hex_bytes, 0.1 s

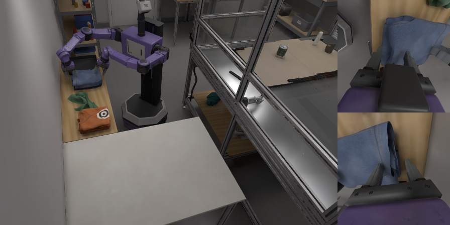R -699 1237 1612, 11 99 4, -94 12 -32, 62. L -494 1235 1681, -40 91 -14, -86 -42 -29, 62. Base. Camera 1329, 5 70 71, 100 -7 0

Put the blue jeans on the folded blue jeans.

80080080080080080056A7FB7F57F6800800800563800800800
